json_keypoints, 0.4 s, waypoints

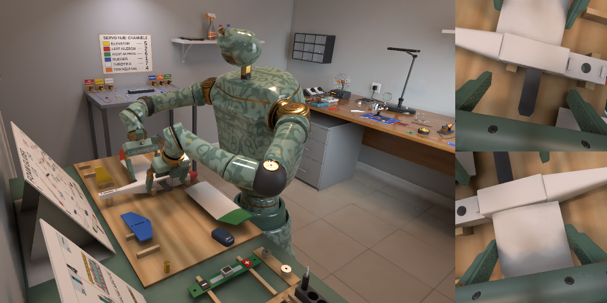R 511 -53 52, 0 50 -87, 100 0 0, 93. L 491 63 62, 1 -42 -91, -100 -2 0, 110. Base. Camera 860 898 569, -55 -74 -39, -82 58 4
{"right": {"points": [510.9, -112.5, 156.5, 454.0, -53.1, 52.4, 567.1, -52.6, 52.3]}, "left": {"points": [489.9, 112.6, 171.0, 426.6, 61.3, 61.6, 556.2, 63.9, 62.2]}, "base": [0.0, 0.0, 0.000]}

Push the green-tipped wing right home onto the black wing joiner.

{"right": {"points": [511.0, -112.1, 156.4, 455.5, -52.8, 52.3, 565.5, -52.2, 52.2]}, "left": {"points": [483.8, 118.0, 180.8, 420.4, 65.6, 71.9, 550.4, 68.3, 72.5]}}
